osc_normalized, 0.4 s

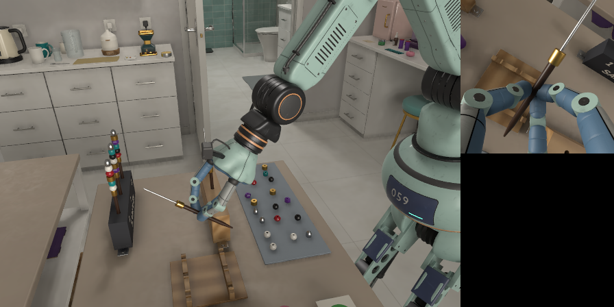R 616 -52 145, 63 -6 -77, -21 -97 -10, 4, tips 0 -15 147, 6 4 146, -6 4 146. Base. Camera 816 456 562, -41 -78 -48, -88 48 -3

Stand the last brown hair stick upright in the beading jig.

[-0.208, -0.189, 0.146, -0.186, -0.664, 0.016, 1.00, 0.000, 0.000, 0.000, 0.000, 0.000, 0.000, 0.000, 0.000, 0.000, 0.000, 0.000, 0.000]
